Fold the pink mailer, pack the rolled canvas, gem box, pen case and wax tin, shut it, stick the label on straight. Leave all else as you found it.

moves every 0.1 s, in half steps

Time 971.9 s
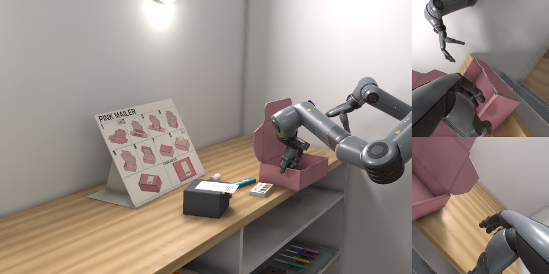C513 R627608757497600502408497540096t517487622i529606623m506607625r482606621e732598734 L571620677478594527439508422035t516479623i526427625m506427624r485427621e613585574

L500540498
L500536498
L500522500
hold
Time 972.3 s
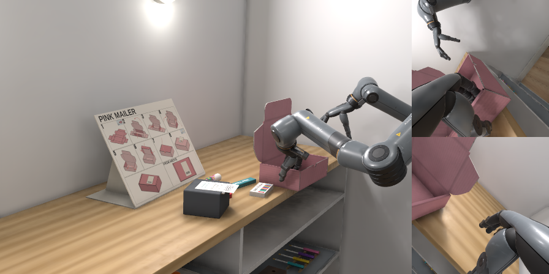C513 R627608757497600502408497540096t517487622i529606623m506607625r482606621e732598734 L571626677478594527439508422035t516479623i526427625m506427624r485427621e615587575

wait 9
Lr500501500
Lt500495500i500505500m500505500r500505500
hold
Lr500505500
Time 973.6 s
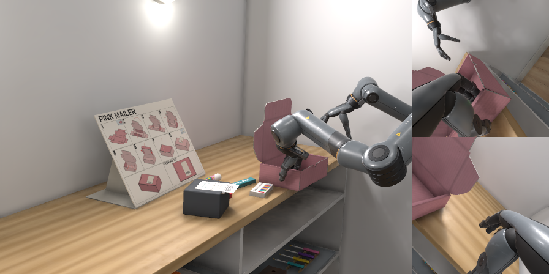C513 R627608757497600502408497540096t517487622i529606623m506607625r482606621e732598734 L571626677478594527439508422028t517476623i526431625m506431624r485431621e615587575

Lt500496500i500505500m500505500r500505500
Lt500496500i500505500r500505500
Li500505500m500505500r500505500
Lt500496500i500505500m500505500r500505500
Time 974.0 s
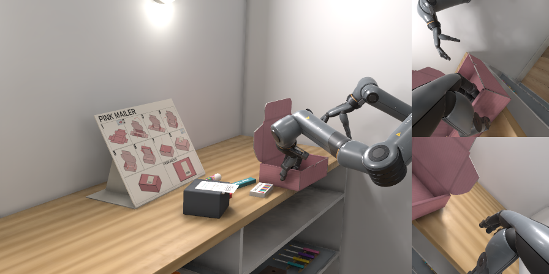C513 R627608757497600502408497540096t517487622i529606623m506607625r482606621e732598734 L571626677478594527439508422019t517472624i525436625m506436624r486437621e615587575

Lt500496500i500505500m500505500r500505500
Lt500496500i500505500m500505500r500505500
Lt500496500i500505500m500505500r501506500
Lt500496500i499505500m500505500r501506500
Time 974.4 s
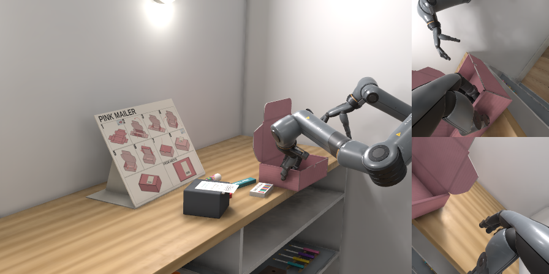C513 R627608757497600502408497540096t517487622i529606623m506607625r482606621e732598734 L571626677478594527439508422009t517467624i525442625m506442625r486442621e615587575

Lt500498500i499506500m500505500r500501500
Li500501500m500501500r500502499
Lt501489497i500505498m500501499r500503499
Lt502480493i499508496m500503497r500503499
